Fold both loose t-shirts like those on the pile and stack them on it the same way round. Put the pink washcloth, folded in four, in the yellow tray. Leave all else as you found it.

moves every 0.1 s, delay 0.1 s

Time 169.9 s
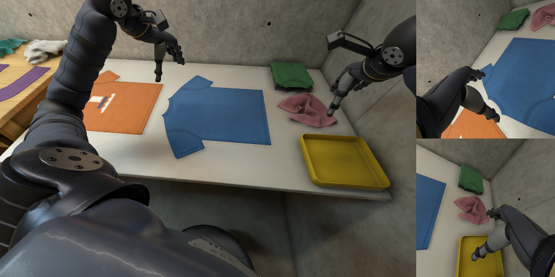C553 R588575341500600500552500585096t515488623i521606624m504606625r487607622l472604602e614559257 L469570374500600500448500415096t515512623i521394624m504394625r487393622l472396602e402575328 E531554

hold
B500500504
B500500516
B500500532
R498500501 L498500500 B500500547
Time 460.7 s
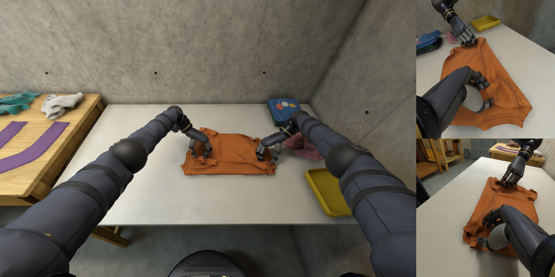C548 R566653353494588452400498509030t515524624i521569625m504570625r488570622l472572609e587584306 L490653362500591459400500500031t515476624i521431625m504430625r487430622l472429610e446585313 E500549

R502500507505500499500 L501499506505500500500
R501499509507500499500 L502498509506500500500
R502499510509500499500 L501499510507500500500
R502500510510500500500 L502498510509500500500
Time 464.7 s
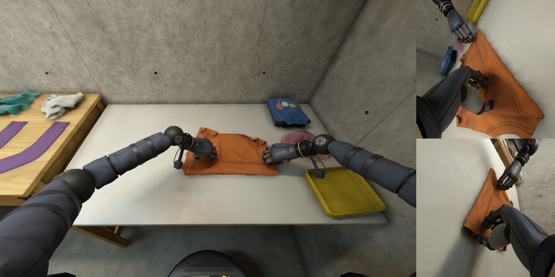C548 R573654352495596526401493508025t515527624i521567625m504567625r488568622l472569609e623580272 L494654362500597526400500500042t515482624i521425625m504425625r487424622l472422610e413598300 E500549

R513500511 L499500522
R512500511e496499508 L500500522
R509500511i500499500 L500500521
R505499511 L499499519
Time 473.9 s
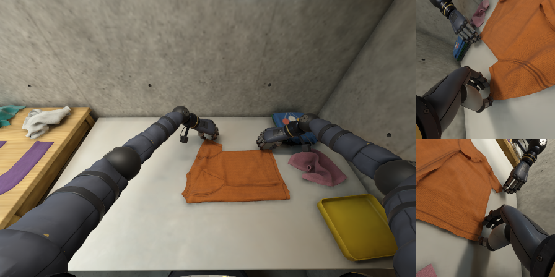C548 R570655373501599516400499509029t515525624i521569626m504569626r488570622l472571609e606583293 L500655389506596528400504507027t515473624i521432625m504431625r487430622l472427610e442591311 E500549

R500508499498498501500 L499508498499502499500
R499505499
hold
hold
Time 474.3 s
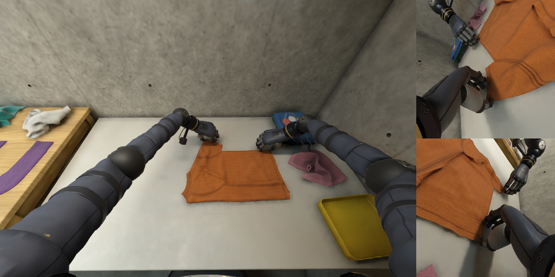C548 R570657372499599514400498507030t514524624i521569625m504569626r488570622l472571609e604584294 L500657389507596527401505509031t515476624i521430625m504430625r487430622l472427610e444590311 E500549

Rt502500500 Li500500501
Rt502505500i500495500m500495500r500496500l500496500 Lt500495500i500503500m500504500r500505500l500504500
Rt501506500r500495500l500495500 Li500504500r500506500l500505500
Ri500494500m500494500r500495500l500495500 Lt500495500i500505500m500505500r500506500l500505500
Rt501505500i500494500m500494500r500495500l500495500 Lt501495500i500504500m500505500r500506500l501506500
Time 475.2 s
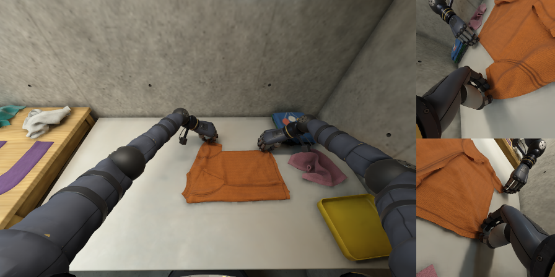C548 R570657372499599514400498507010t515532625i521557626m504557626r488559622l472560609e604584294 L500657389508596527401505509013t515467624i520438626m504440625r487443622l472440609e444590311 E500549

Rt500505500i500493500m500494500r500495500l500495500 Lt500495500i501506500m500505500r500506500
Rt500506500i500492499m500494500r500495500l500495500 Lt500495500i500506500m500505500r500506499l500505500
Rt500506500i500492498m500494500r500495500l500495500 Lt500495500i500506500m500505500r500506499l500506500
Rt501507499m500495499r500495500l500495500 Lt500495500i500507500m500505500
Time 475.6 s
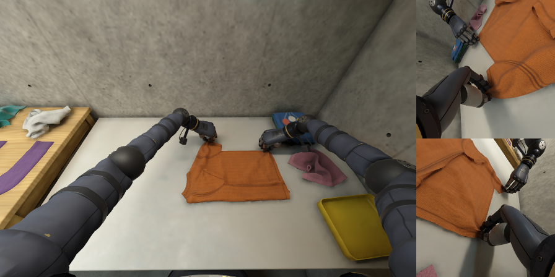C548 R570657372499599514400498507000t514536625i521551626m504550626r487553622l472554609e604584294 L500657389508596527401505509002t515462625i521444626m504446625r487450621l472446609e444590311 E500549

Rt501509497i499494498r500494500l500495500 Lt500494500i500507499m500505500l500505500
Rt503524491i498486494m500494497 Lt500493500i500509498m500506500
Rt505536482i497479490m501491495 Lt500491499i500506498
Rt506540479i498476488m501491494 Lt502481493i499512496m500506497
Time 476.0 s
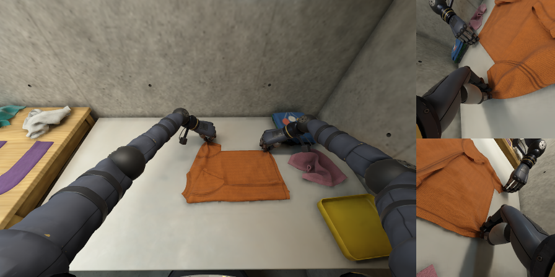C548 R570657372499599514400498507000t513539625i520552626m504544624r487547622l472549609e604584294 L500657389508596527401505509000t515462627i522448626m504449627r487453621l472451609e444590311 E500549

Rt507538479 Lt504465485i497520491m501511494
L498504500t506455476i496526487m501514492
Lt505456477
R500503500
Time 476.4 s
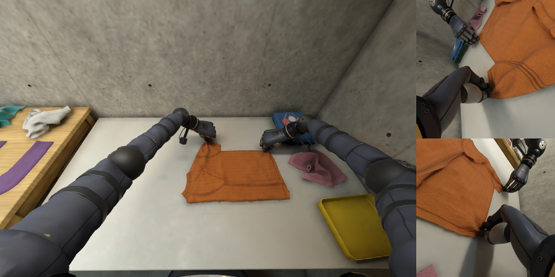C548 R570657372499599514400498507000t514541624i522552626m504544623r487547622l472549609e604584294 L500656389508596527401505509000t515459626i523448626m506450627r487453621l472451609e444590311 E500549

hold
Lm499514492
hold
hold
R500502500 L499502500
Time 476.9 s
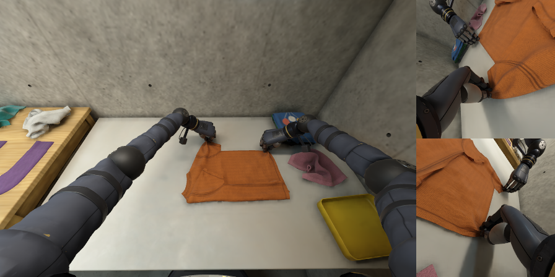C548 R570657372499599514400498507000t514541624i522552626m504544623r487547622l472549609e604584295 L500656389508596527401505509000t515459626i522448626m504450627r487453621l472451609e444590311 E500549

R500499499502500500500 L499495498501499501500
R500495498504500500500 L499486494503499501500
R501492496505501499500 L499480490505499501500e463506495
R500490495506501499500 L500479487505498501500
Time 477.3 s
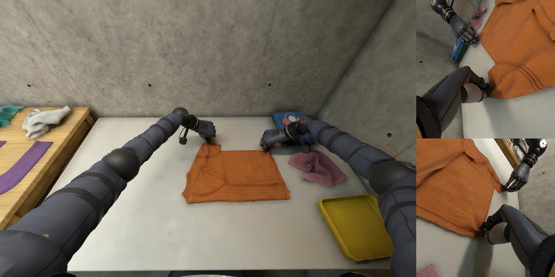C548 R570656371499598518400498507000t514541624i522552626m504544624r487547622l472549609e608583291 L499652387506595530400504508000t514458625i523448626m503450627r487453621l472451609e434593309 E500549

R500492495506500500500 L501482485505498501500
R500493495506500500500 L501484484505498501500
R501494494506500500500 L500486481505497501500
R500494492506500499500 L500487477506497501500
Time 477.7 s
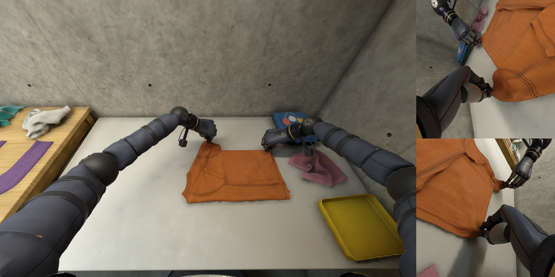C548 R570652370500596526400498507000t514541624i522552626m504544624r487547622l472549609e614581285 L499645381503593538400501505000t514458625i523448626m503450627r487453621l472451609e422593306 E500549

R500494491507500499500 L501488472506497501500
R500495490507500499500 L502488469506496500500
R501497490507500499500 L502491469506496500500
R500498490507500499500 L501496469506496501500
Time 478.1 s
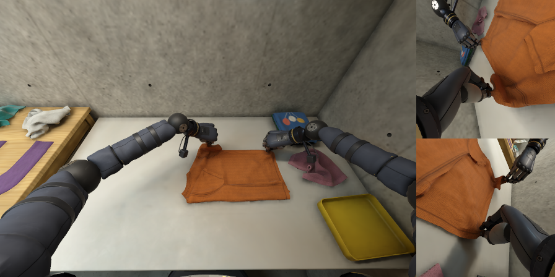C548 R571649366502593536400499507000t514541624i522552626m504544624r487547622l472549609e619580279 L500639369500589547400500500000t514458625i523448626m503450627r487453621l472451609e411596301 E500549

R500500490507500499500 L501500471505496501500
R500500490506500500500 L501502472505495500500
R501501490506500500500 L502505473505495500500
R501502490506500500500e508495488 L502507473504495501500
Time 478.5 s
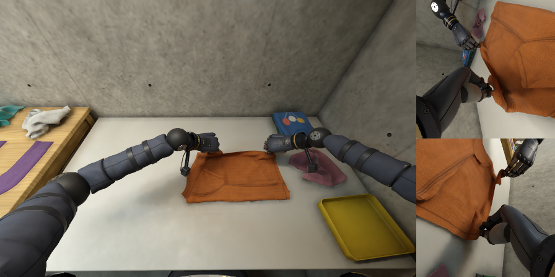C548 R571649362503589545400500507000t514541624i522552626m504544624r487547622l472549609e623579273 L500639356496584554400500493000t514458625i523448626m503450627r487453621l472451609e407602294 E500549

R500502489506500499500 L501508474504495501500
R500502490506500499500 L501509476504496501500
R500503490505500500500 L501509477504497500500
R501503491505500500500 L502510478504497500500
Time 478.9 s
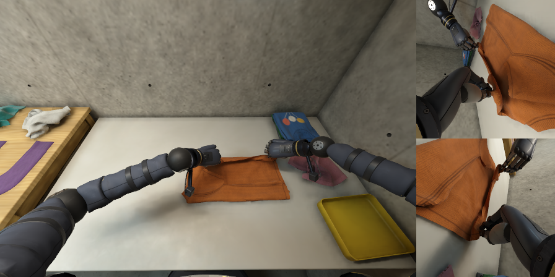C548 R571650358504585553400500507000t514541624i522552626m504544624r487547622l472549609e626578268 L500643346492581558401500486000t514457625i523448626m503450627r487453621l472451609e407609286 E500549

R501503491505499500500 L502511479503496501500
R501504491505500500500 L502511480503496501500
R501504492505500500500 L501512481503497501500
R501504493504500499500 L501512483503498501500
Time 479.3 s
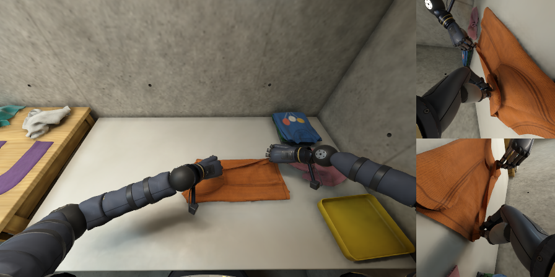C548 R571651355504581559400500507000t514541624i522552626m504544624r487547622l472549609e627578264 L501647337488578562402500481000t514457625i523448626m503450627r487453621l472451609e408615278 E500549

R500502496 L500508490
hold
L500501500
hold
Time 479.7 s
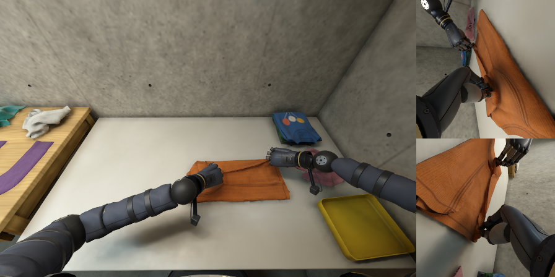C548 R571652353505579561400500507000t514541624i522552626m504544624r487547622l472549609e628577263 L501650334487576563402500480000t514457625i523448626m503450627r487453621l472451609e408617275 E500549

R500500500
hold
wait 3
R501501496 L499501497499500499500
R502501491 L499502494498500499500
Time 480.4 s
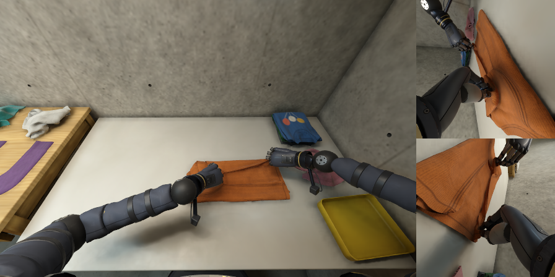C548 R571652353505579561400500507000t514541624i522552626m504544624r487547622l472549609e628577262 L501650333487577563402500480000t514457625i523448626m503450627r487453621l472451609e408617275 E500549

R502501489 L499503492498500500500
R502502490 L499502493498500500500
R502502494 L499501496
R501500498
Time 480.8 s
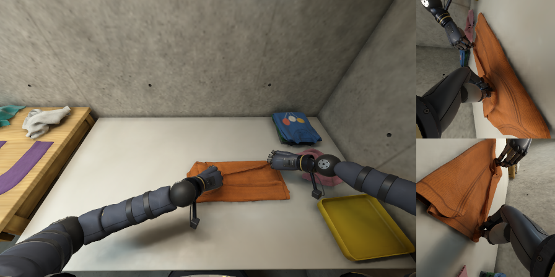C548 R572653349505579561400500507000t514541624i522552626m504544624r487547622l472549609e629576260 L500651330487579560402500480000t514457625i523448626m503450627r487453621l472451609e407617274 E500549

hold
hold
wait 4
Rt506534482i497476489m501494497r500501500l500501500 Lt506462480i496524489m502511493r500499501l500499500
Rt504519491i498490496m500504500r499508501l499506501 Lt504479491i498509496m501501497r500492501l497492501
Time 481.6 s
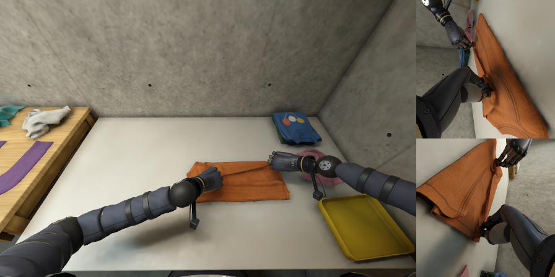C548 R573653349505579561400500507000t514541624i522552626m505544624r487547622l472549609e629576260 L500651330487579560402500480000t514457625i523448626m503450627r487453621l472451609e407617274 E500549

Rt501496499i499507499m499516501r499516501l499514501 Lt502506498i499492499m500489498r500486501l499484501
Rt500484500i501515499m498519501r500518501l500520500 Lt501517499i499483499m499478501r500483500l501479500
Rt500480502i499512498m499517502r501511499 Lt502521499i499481498m500482499r501488500
Rt500483502i500512499m499514501r501508499l501508499 Li499486499r500491499
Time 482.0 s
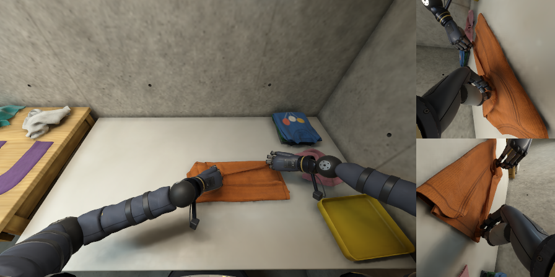C548 R573653349505579561400500507013t515534623i522562625m505561625r487563623l472566610e629576260 L500651330487579560402500480015t515466624i522437626m504435626r487437622l471433610e407617274 E500549

Rt500495500i499505500m499506500l501503499 Lt500507500i499495500m500498499r500494500l501497499
Ri500501501 Lt500501500
Rt500502500m500499500 Li500501500r500498500l500499500
Ri500499500
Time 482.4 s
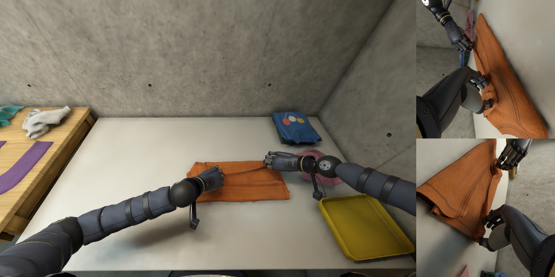C548 R573653349505579561400500507030t515525624i521569626m504569625r488569622l473571609e629576260 L500651330487579560402500480034t515478624i520429625m504429625r487430622l473428609e407617274 E500549

hold
Lt500497500m500501500r500504500l500505500
Lt500492499i500503500m500502500
Lt501487497i500506499m500504499r500504500
Lr500503500l500502500
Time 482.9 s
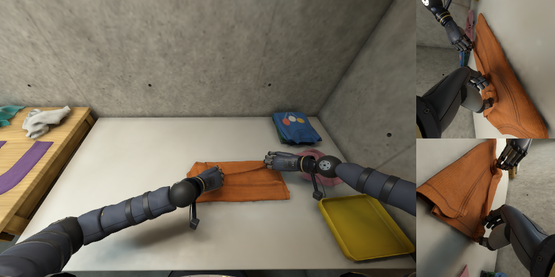C548 R573653349505579561400500507028t515525625i521568625m504568625r488569622l473571609e629576260 L500651330487579560402500480027t515472624i521431625m504431625r487433622l473432609e407617274 E500549

Lt500496499r500503500l500502500
R500500499 L500500499t499511503i500496501m500497501r500495500l500495500
R500500496 L500500497499500500500
R501500493499500500500 L499499495t499509502
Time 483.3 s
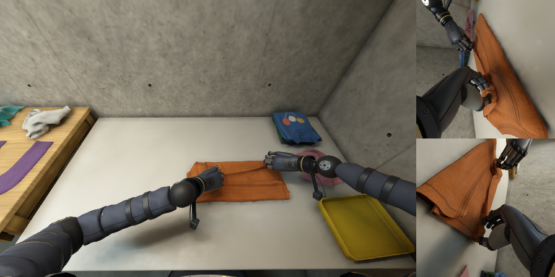C548 R573653349505579561400500507028t515525625i521568625m504568625r488569622l473571609e630576259 L500651330487579560402500480024t516471624i521433625m504432625r487433622l472430609e407617273 E500549

R502500490497500501500 L499498494498500499500
R502500490496500501500 L499497493496500499500i500499500
R502500492496500500500 L499495494496500499500
R501499495495500500500 L499494497495500499500
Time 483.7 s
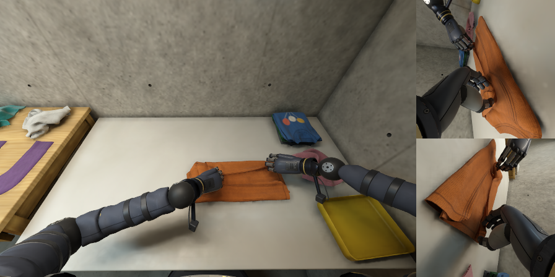C548 R573653345504581558400500507028t515525625i521568625m504568625r488569622l473571609e631574258 L500650327488581557402500480031t515476625i521430625m504430625r487429622l472427609e406617274 E500549

R500497498494500500500 L498494500494499499500
R500493500493500500500 L496491503493499498500
R500488502491500501500 L494488506491499498500
R499484502488501501500 L493485509489499497500
